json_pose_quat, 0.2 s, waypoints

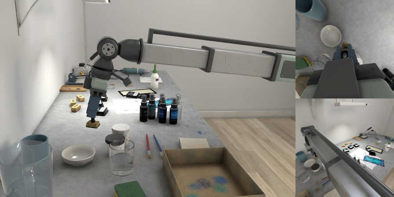R 678 747 138, 16 21 -97, 79 -62 0, 22. Camera -1 1309 468, 59 -75 -31, -78 -63 3
{"arm": {"position": [0.678, 0.747, 0.138], "rotation": [0.059, -0.891, -0.435, -0.118], "gripper": 0.022}}

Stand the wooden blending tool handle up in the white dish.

{"arm": {"position": [0.661, 0.791, 0.121], "rotation": [0.062, -0.876, -0.464, -0.116], "gripper": 0.000}}
